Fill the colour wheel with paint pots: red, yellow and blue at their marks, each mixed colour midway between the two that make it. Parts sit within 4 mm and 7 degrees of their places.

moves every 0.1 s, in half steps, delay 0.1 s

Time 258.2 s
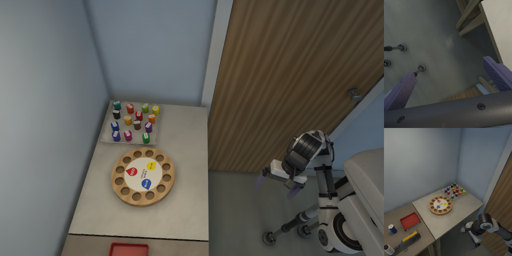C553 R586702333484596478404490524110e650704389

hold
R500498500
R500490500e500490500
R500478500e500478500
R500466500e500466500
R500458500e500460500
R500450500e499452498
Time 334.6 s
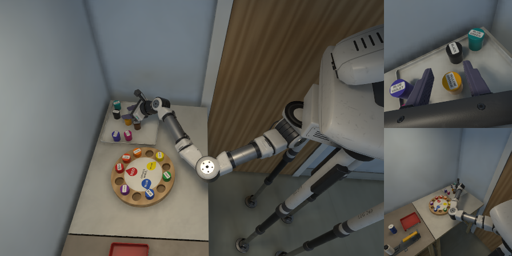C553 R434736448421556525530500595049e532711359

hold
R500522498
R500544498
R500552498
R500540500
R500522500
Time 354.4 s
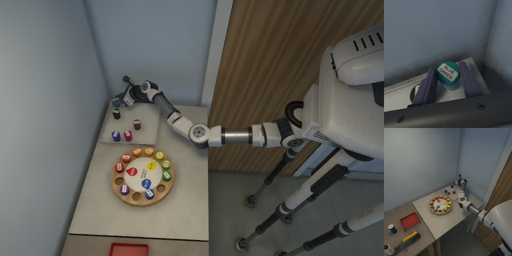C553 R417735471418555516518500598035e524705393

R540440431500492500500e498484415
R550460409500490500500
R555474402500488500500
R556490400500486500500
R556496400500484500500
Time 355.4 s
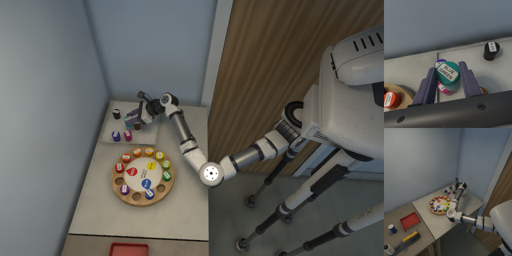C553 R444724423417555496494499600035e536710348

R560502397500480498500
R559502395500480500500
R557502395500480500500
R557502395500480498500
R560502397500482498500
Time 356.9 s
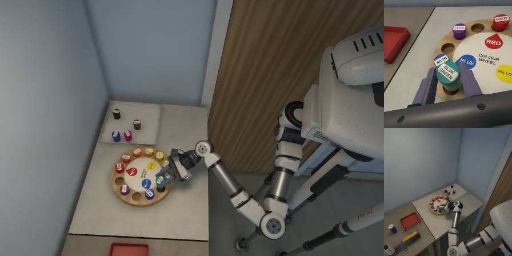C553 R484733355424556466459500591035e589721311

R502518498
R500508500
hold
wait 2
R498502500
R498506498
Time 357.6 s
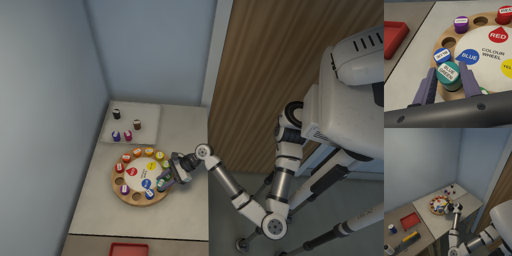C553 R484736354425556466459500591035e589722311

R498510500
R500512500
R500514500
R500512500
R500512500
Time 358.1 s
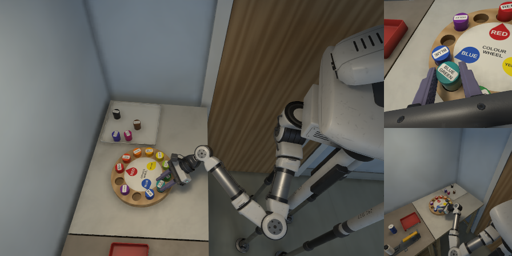C553 R483739354425556466459500591035e590723312

R500512500
R500512500
R500512502
R500512502
R500510500500500500510
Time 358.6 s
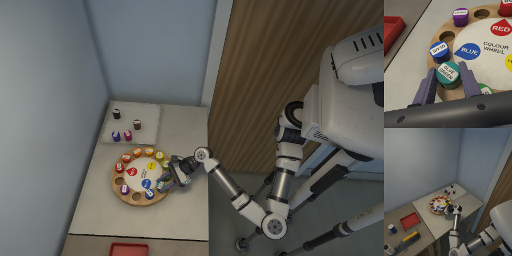C553 R483742354425556465458500591035e591724312

R500506500500500502507
hold
R500500500500500500500
hold
R500500500
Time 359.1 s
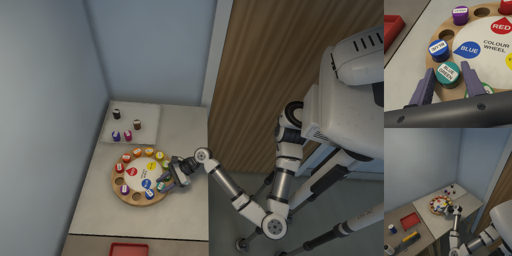C553 R483743354424556465458500591042e591725312

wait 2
R500482500
R496462503
R481444520500504500500
R463440540500508500507
R443450562500512500500
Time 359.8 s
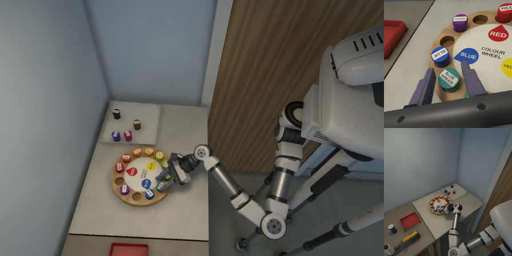C553 R481735357424556467460500592042e584720312

R428466581500516498500
R420480591500522498500
R418490593500526500500
R418496591502526500500
R418500593502528498500
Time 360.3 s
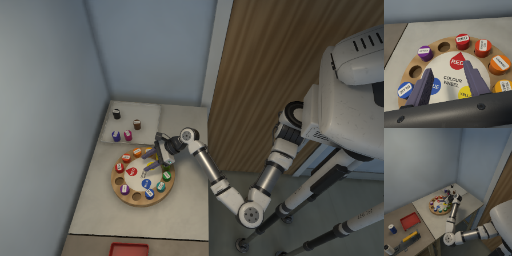C553 R462728378420557480476501597049e562714322

R418500593500530498500
R418502593500530500500
R418502593500528500500
R420506593502526500500
R421510588500524500500
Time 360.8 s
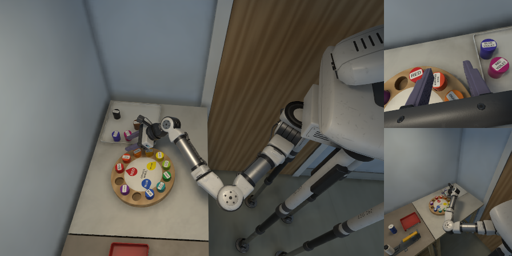C553 R441728402419558500501501600049e545710336

R426514581500522500500
R438522569500516500500
R451528554500512500500
R470532534
R485530515500504500500
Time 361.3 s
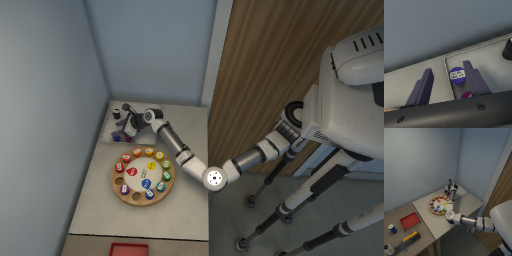C553 R425733420420559512515500599049e535708350

R495520505
hold
hold
hold
R500520498
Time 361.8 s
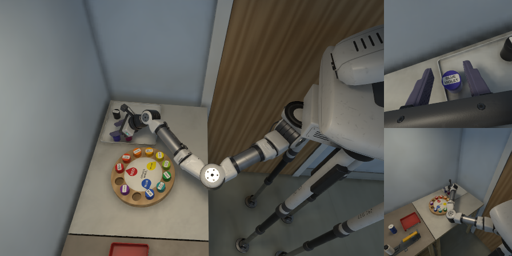C553 R424736421420559513516500599049e535709351

R498540498
R498548498
R500538500
R502524500
hold
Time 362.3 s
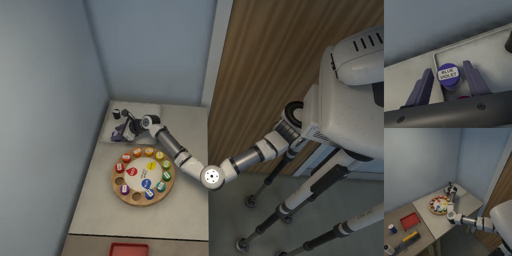C553 R424745421420559513516500599049e536714351

hold
R500500500500500500480
hold
hold
hold
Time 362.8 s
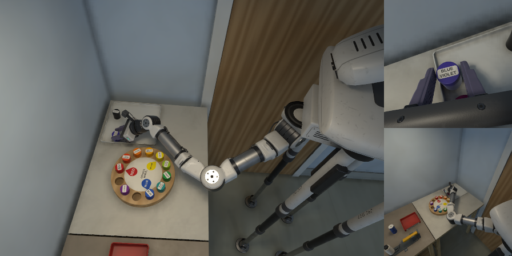C553 R424745421420559513516500599036e536714351

hold
hold
hold
R500500500500500500490
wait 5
R500482500
R500464500
R501438496
R506426487500498500500
R519426460500494500500
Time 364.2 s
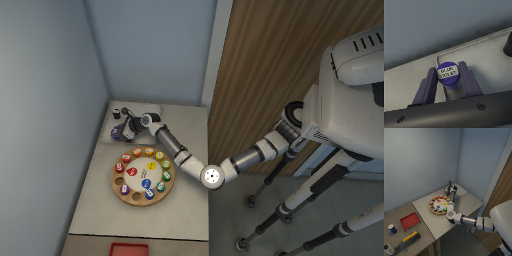C553 R424737421420559513516500599035e535709349

R530438433502490500500
R540456409502488500500
R544472400500486500500
R546486398500482500500
R545494396500480500500
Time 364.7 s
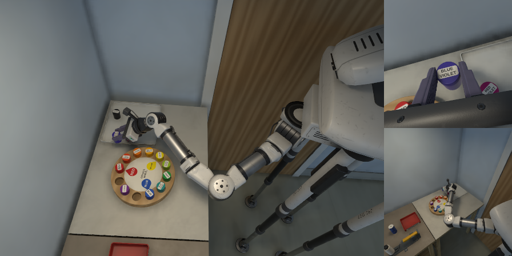C553 R433724401419558505506500600035e545707334

R547500395500478498500
R547502393500478498500
R547502395500478500500
R547502395500478500500
R547506395500480500500
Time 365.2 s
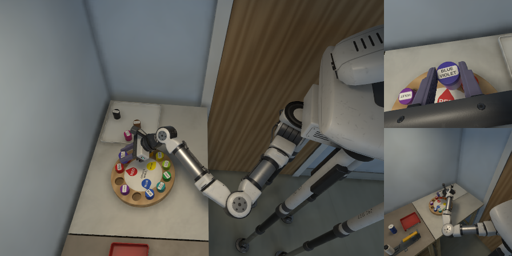C553 R445724374420559490488500599035e560710321

R548508397500480500500
R544518402500484500500
R540526413500486498500
R532534431
R522540453498494500500
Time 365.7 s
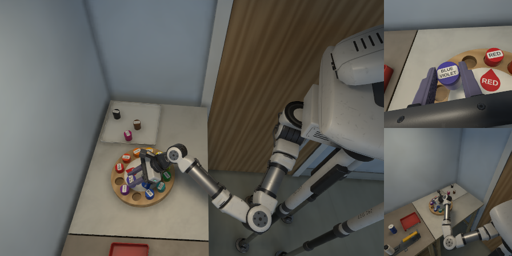C553 R456728350422559479473500596035e576714313

R512540475
R505532493500498500500
R500518500
R500506500
R500500500
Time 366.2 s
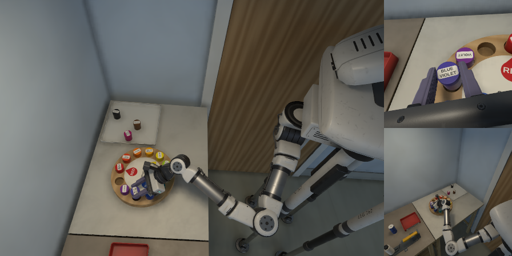C553 R458736345422559477471500596035e580718313

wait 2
R500502498
R502504498
R502508498
R502510500
R500512500
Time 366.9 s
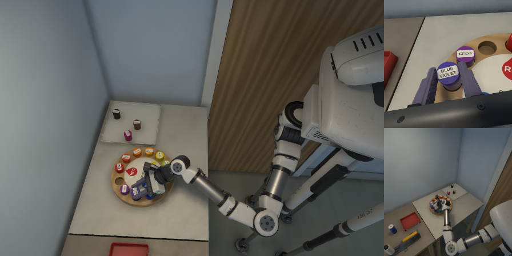C553 R459737345422559477472500596035e581719313

R500512500
R500512500
R502512500
R500512500
R500512500
